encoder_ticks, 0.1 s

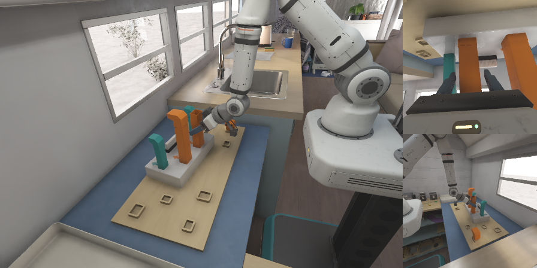R joints -8 40 134 19 -47 -3, 591 21 160, 78 -13 -61, 17 99 -1, 67. Torso joints 610. Camera 315 735 628, 28 -79 -55, -95 -30 -6
1955,2507,3575,2269,1512,2017,67,610

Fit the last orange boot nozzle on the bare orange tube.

1949,2487,3616,2265,1495,2029,67,611
